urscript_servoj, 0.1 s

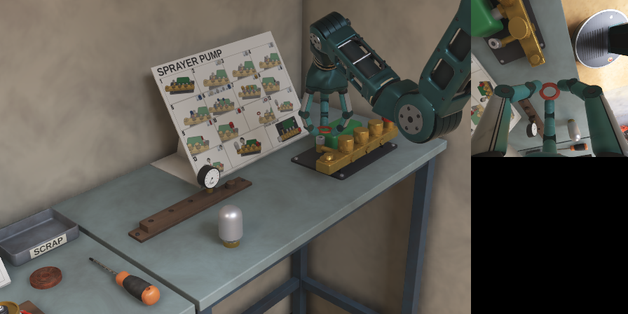R joints 6 18 100 -25 -86 -145, 512 -95 155, 0 0 -100, -68 73 0, 31, tips 0 -23 152, 21 12 152, -21 12 152. Torso joints 811. Base. Camera -317 897 707, 68 -59 -44, -67 -74 -3
servoj([0.1131, 0.3176, 1.7429, -0.4328, -1.4984, -2.5279])
rq_move(202)
set_thumb([0.000, -0.023, 0.152])
set_index([0.021, 0.012, 0.152])
set_middle([-0.021, 0.012, 0.152])
set_torso([0.811])
set_base([0.000, 0.000, 0.0000])

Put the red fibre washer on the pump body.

servoj([0.1693, 0.3500, 1.6222, -0.4118, -1.4022, -2.5308])
rq_move(227)
set_thumb([0.000, -0.014, 0.148])
set_index([0.009, 0.005, 0.147])
set_middle([-0.010, 0.006, 0.147])
set_base([0.000, 0.000, 0.0002])
